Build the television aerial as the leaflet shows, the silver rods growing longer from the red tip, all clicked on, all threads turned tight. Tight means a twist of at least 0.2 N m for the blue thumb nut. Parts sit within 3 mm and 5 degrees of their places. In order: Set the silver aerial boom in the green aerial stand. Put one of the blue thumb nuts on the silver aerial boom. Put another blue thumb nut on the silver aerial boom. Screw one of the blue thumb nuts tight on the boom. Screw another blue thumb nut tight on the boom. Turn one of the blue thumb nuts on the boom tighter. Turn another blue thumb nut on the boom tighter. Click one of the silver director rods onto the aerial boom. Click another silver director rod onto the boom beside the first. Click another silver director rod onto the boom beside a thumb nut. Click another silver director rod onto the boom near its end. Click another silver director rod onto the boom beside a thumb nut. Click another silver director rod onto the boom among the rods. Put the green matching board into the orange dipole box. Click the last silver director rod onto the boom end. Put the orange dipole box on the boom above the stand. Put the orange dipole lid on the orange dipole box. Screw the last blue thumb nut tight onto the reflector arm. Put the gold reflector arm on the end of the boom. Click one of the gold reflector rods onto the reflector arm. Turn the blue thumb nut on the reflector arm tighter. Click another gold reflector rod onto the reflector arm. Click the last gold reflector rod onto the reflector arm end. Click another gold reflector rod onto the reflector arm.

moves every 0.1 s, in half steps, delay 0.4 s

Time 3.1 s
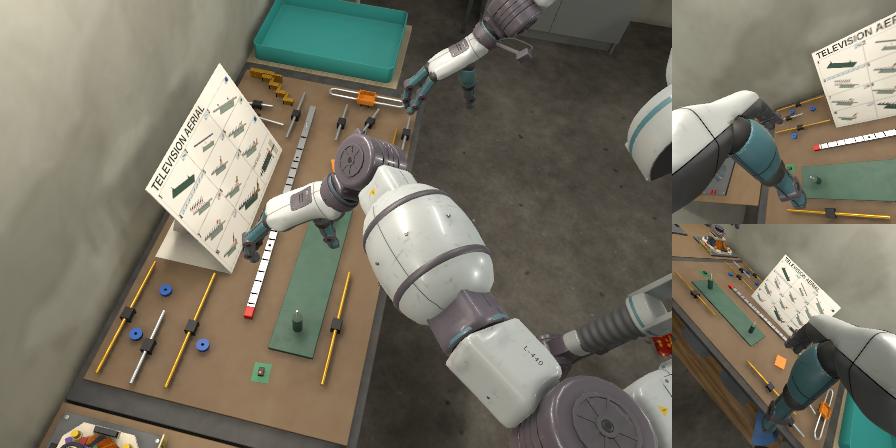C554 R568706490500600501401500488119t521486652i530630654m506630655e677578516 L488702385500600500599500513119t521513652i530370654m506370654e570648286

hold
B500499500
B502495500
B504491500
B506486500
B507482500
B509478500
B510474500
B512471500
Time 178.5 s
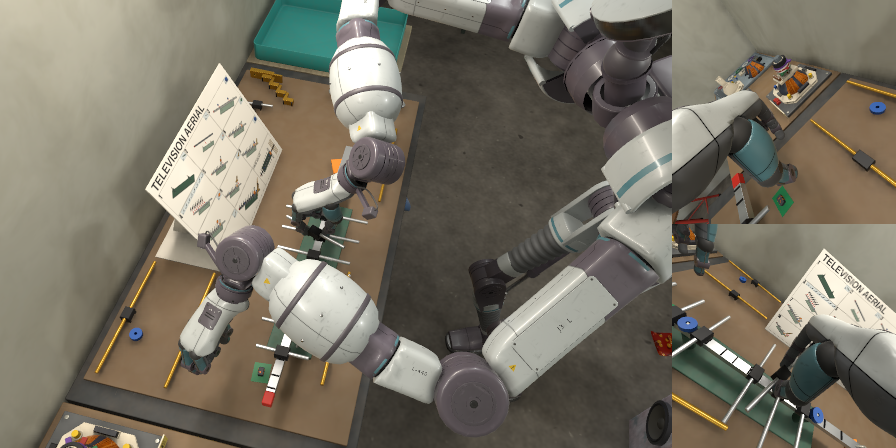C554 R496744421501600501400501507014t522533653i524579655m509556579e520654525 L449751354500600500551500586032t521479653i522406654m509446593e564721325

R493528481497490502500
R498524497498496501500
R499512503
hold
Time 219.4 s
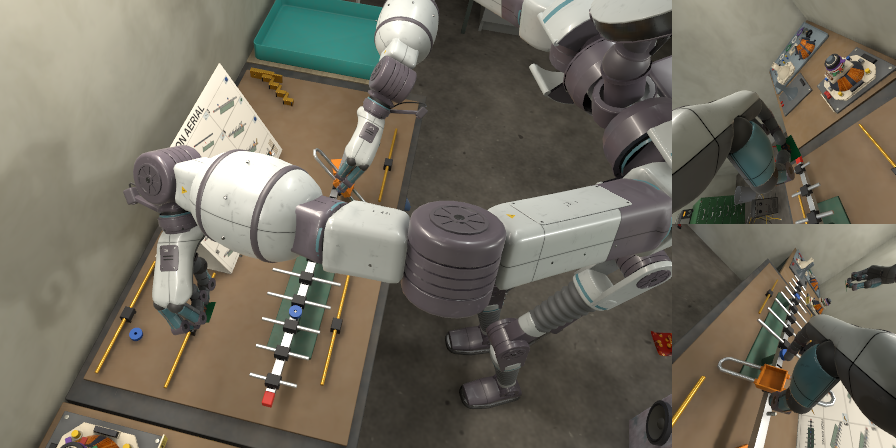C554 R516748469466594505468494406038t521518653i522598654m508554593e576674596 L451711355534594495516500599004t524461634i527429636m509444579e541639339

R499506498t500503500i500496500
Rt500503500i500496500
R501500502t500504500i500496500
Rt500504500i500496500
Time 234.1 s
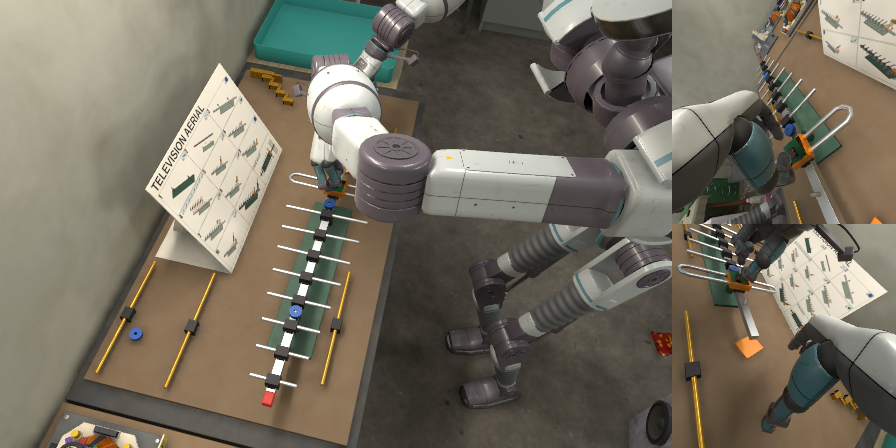C554 R522751530500600500415500448085t521486652i521629653m509554593e627661612 L510746464533594491526500597012t524465634i526418635m509446593e529662392

L431412532t500495500e509424550
L433416533i501505500e512432556
L432416531i500505500e517430560
L431418529t500498500i500505500e521434567
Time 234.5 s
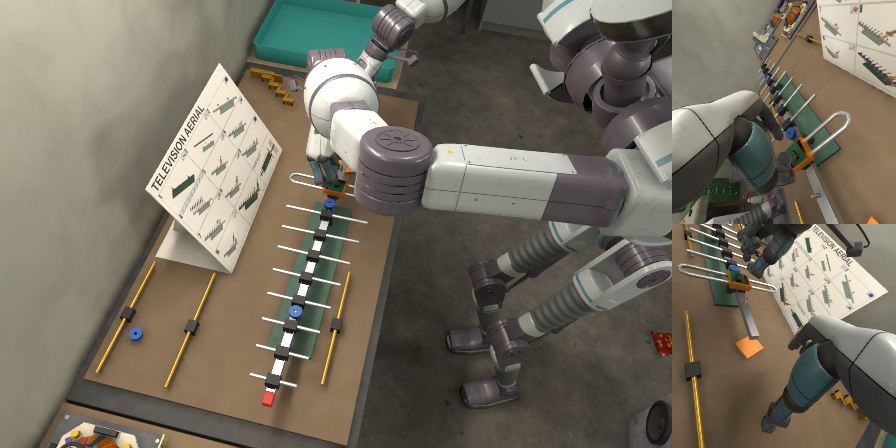C554 R521751529500600500415500448085t521486652i521629653m509554593e627662612 L504738467533594491526500597009t524463634i526420635m509446593e529655396

L432414531t500497500i500505500e524442572
L433416533t500496500e529452576
L432420531t500496500e533460587
L443428525501500502500t500499499i500502499e533468576
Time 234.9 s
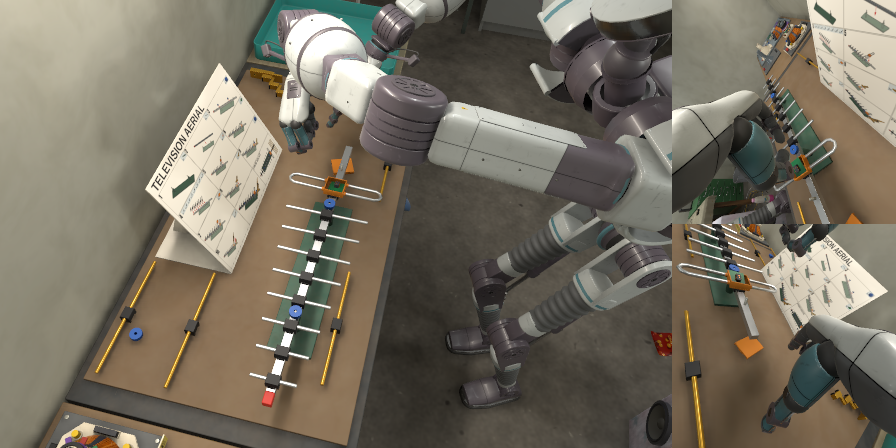C554 R522751530500600500415500448085t521486652i521629653m509554593e627661612 L489720473534594491526500597002t524459634i527427636m509446593e532640409

L470458513t501497498i501504498m500500497e518484543
Lt500499500i500499500m499500500
Li500498501
Lm500500502
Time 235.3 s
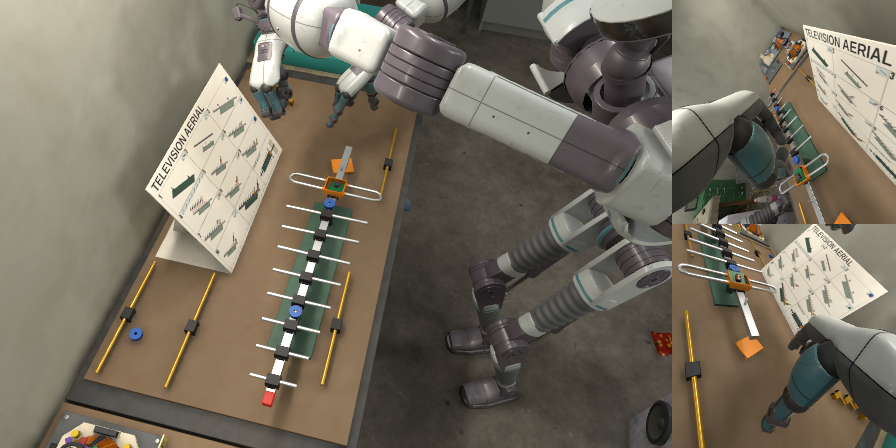C554 R521751530499600500415500448085t521486652i521629653m509554593e627661612 L475702480534594492525499597000t524455634i527430635m509446593e539632427

R500498500t500507502i500498501 L499500498
R495492499499504498500t500510502i500495502 L495502484
R487484494497506499500t500513501i500492502 L490506464e484500458
R477480485496510498500t500512500i500491501 L481514437502504503500
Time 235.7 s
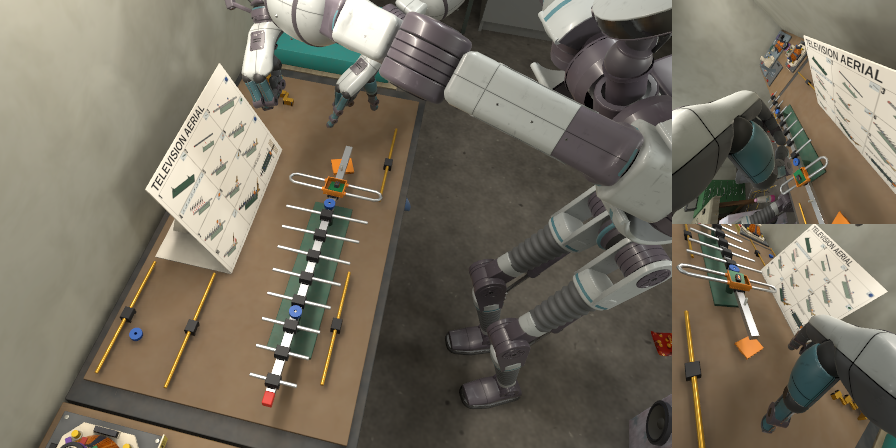C554 R521751529500600500415500448085t521486652i521629653m509554593e627661612 L474701480533594492525499597000t524454633i527430635m508446593e540632428

R470480476496512498500t500510500i500491500e484504500 L475522415501508506500e466518395
R460482468493514497500t500509500i500495499 L472526405502510508500
R455490464492516495500t500509499i500497498e470506497 L472540402505514509500e466550369
R450490460493518497500t500509495i500496499 L472536405504516511500e473562365
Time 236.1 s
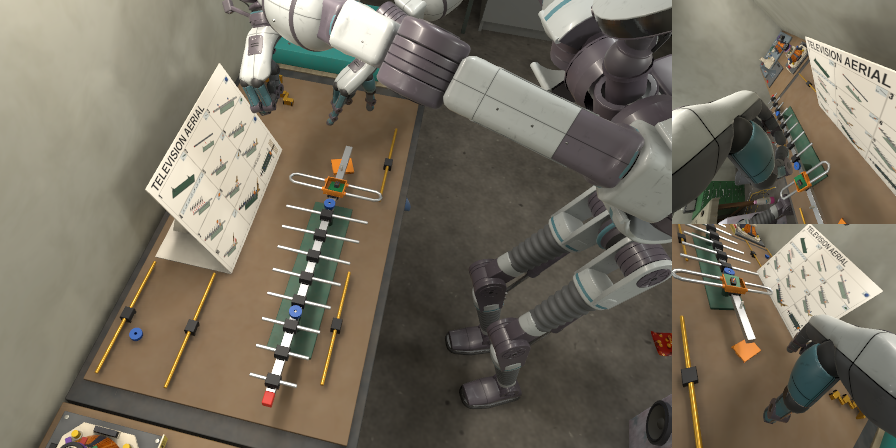C554 R519749528501600498412500452065t522500654i522617656m509554593e625662612 L472703473532594492527499596000t524454634i527430636m509446593e537631420

R453502451493520497500t501510487i500493499 L474548406503516510500e486546383
R458510446492520498500t502510483i500491496 L476550405503514510500e500508398
R464508443492520498500i501490490 L476546405504514511500e508492400
R473504439492520498500t501506492i502491486 L479546406506516510500
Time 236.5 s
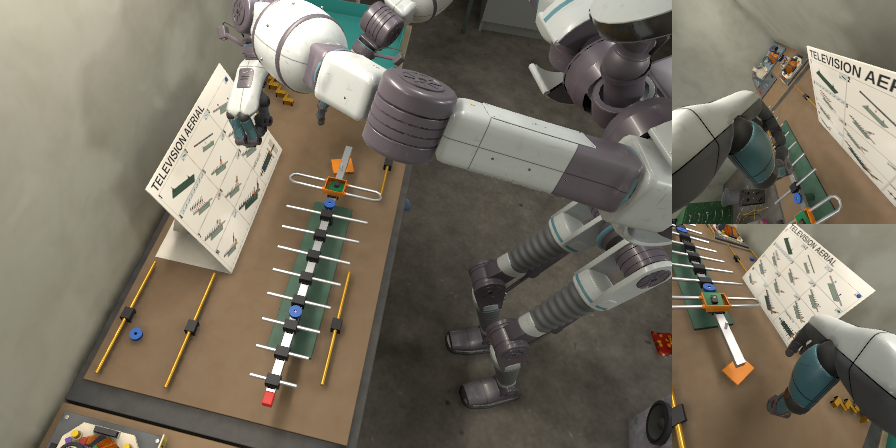C554 R510745521502600493407499463050t522512652i522611655m509554593e614664610 L466709452524597491536500593000t524454634i527430636m509446593e531640392

R479498438492520498500t501508497i503491485 L482546406505516509500
R486490436490520499500t500510498i502491490 L481550405506514510500e518514401
R493480437490520499500t500506499i501491496 L481550405506514510500e522514403
R504470440491520501500t500504499 L481548405506516510500
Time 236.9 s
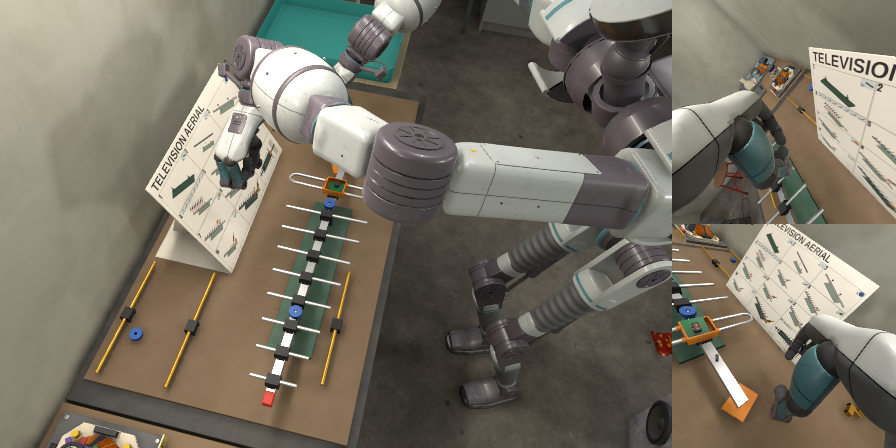C554 R502747508503599486403500478032t524523635i523597645m509554593e598667606 L460720432516598492547500588000t524454634i527430636m509446593e531641370

R512468442491520501500t500502500i501495500 L480550407508516509500
R518470440491520501500t500501500i501495500 L476548412508514509500
R520476439491520501500 L473548419508514509500
R523488440490520499500t500502500 L475546434505512509500
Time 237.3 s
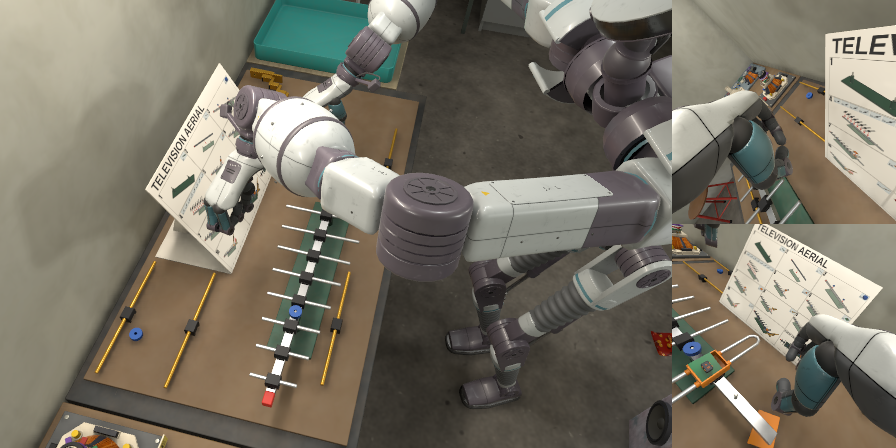C554 R500743494502598478400500493018t524532633i525586635m509554593e588669602 L455731411508600494557500582000t524454634i527430636m509446593e536645349

R524496442492520498500t500498500e450510474 L477540449504510507500
R527506447493518500500t500503499i500495498m500500498 L482532469503506505500
R525512452494516501500t500499500i500499500m499500500 L490526483
R522518463494514501500t500501500i500499500m500500501 L496514493501502502500
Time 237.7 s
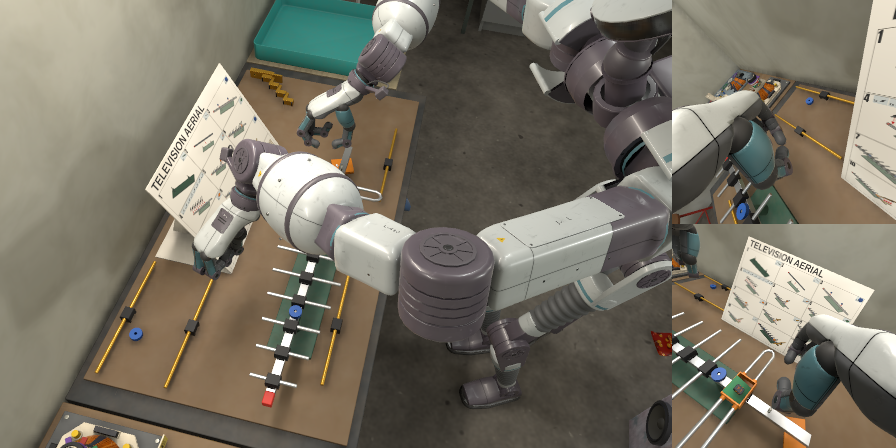C554 R504738481497596471400500508014t524534633i526581635m509554593e579671598 L450741393502600499565500576000t524454633i527429636m509446593e541652334

R518520471494510501500t500501501i500502501m500500501
R513522478496508500500
R508520486498506501500t500501500
R505520492498504501500
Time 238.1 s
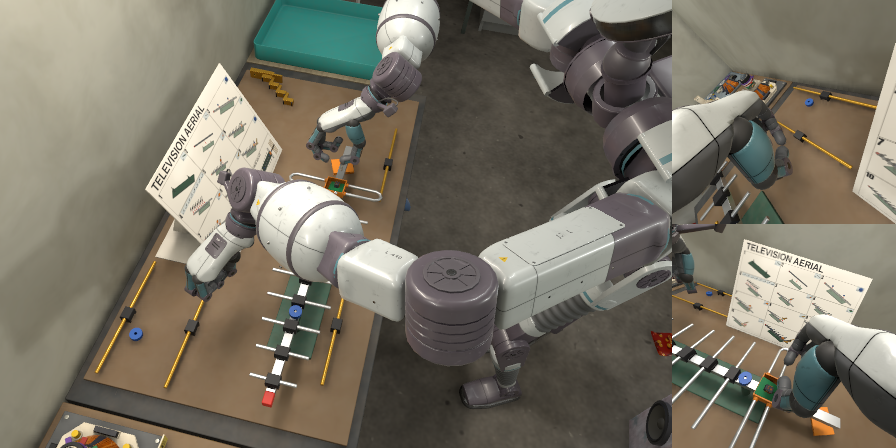C554 R509740470493594467402500521012t524534633i526579635m508554593e570675593 L447747389500600500568500573000t524454633i527429636m509446593e543655330

R502518496
R500512500
hold
hold
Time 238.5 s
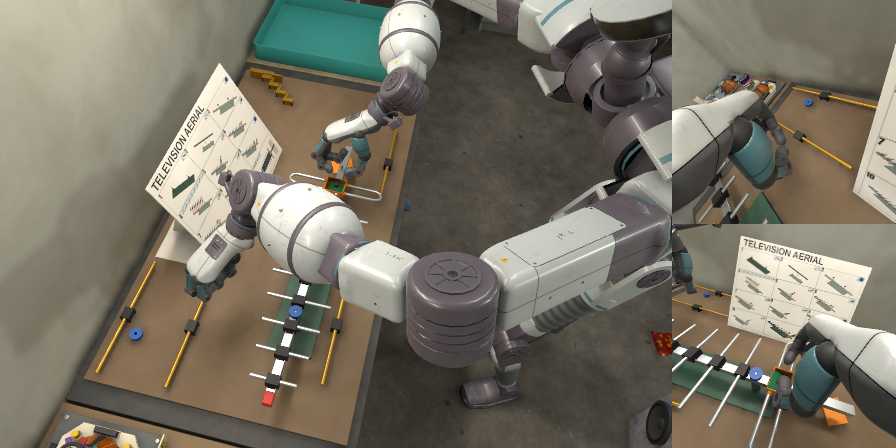C554 R511744467491593465403500526011t524536633i526580635m508554593e567679590 L447747389499600500568500573000t524454633i527429636m509446593e543655330

hold
R498514501e498500497
R498528501500502500500e494504494
R498530501
R498522501
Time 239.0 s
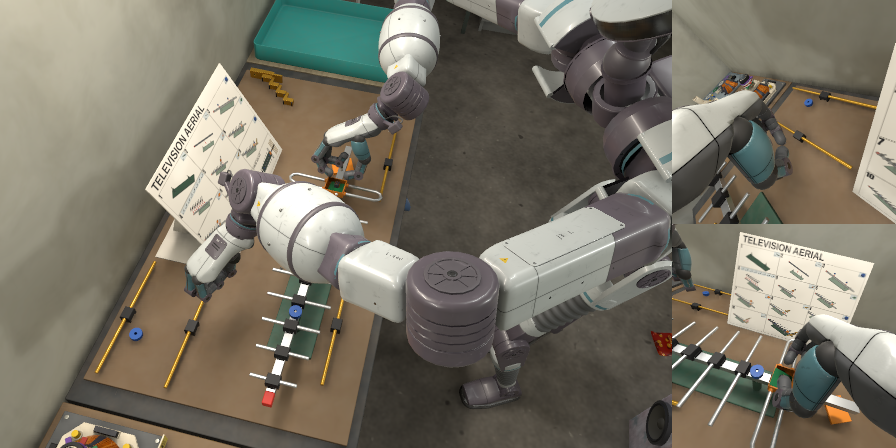C554 R511746467491593465403500526011t524536633i526580635m508554593e567680590 L447747389499600500568500573000t524454633i527429636m509446593e543655330

R500516500
R502514499
R502510499
R500506500
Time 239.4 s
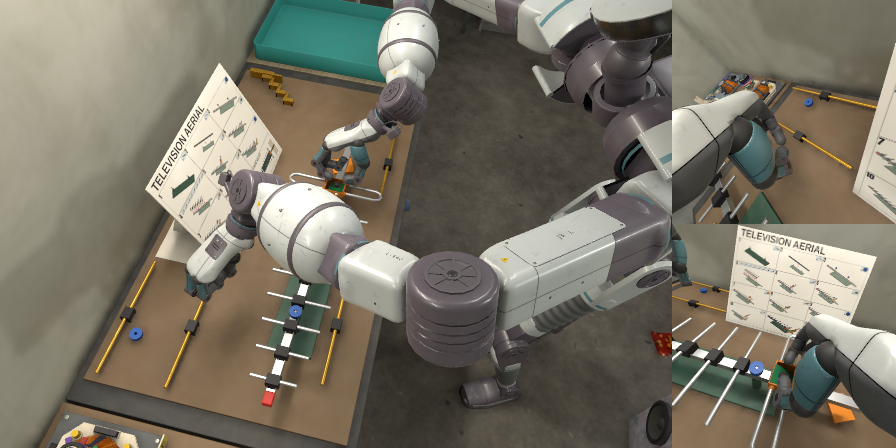C554 R510751467490593465404500527011t524536633i526580635m508554593e566681589 L447747389499600500568500573000t524454633i527429636m509446593e543655330

hold
R498504501
hold
hold
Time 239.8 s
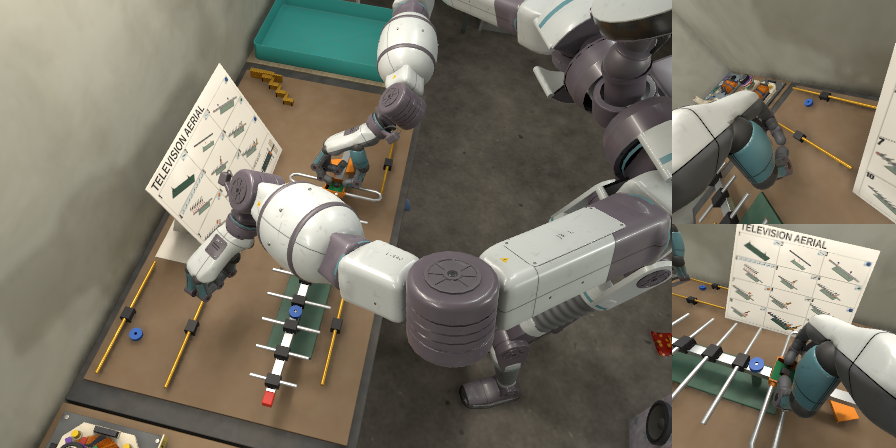C554 R511753467490593465404500527011t524536633i526580635m508554593e566682589 L447747389499600500568500573000t524454633i527429636m509446593e543655330

Rt500503501i500496500
Rt499504501i500495500
Ri500495500
Ri501495500
Rt500503500i501495500
Ri501495500
